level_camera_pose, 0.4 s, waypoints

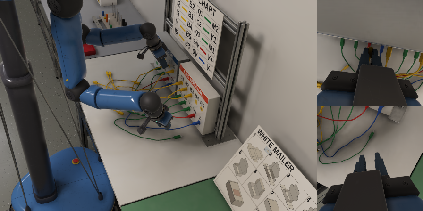R 74 1024 1090, 28 86 42, 84 0 -55, 26. L 77 1024 1524, 38 91 16, 39 0 -92, 11. Base. Camera 1182, 3 65 76, 100 -5 0
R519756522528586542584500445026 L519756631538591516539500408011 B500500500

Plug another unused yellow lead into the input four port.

R519756522528587542583500444026 L522756632538591516539500408000
